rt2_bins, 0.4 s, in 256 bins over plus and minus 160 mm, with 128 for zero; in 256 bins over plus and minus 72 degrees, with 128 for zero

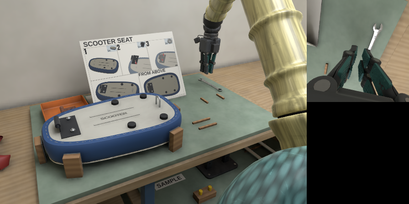R 631 -789 114, 1 1 -100, -37 -93 -1, 14. Camera 113 211 521, 57 -67 -47, -76 -65 0

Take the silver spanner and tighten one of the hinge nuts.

0 125 121 122 128 128 127 186
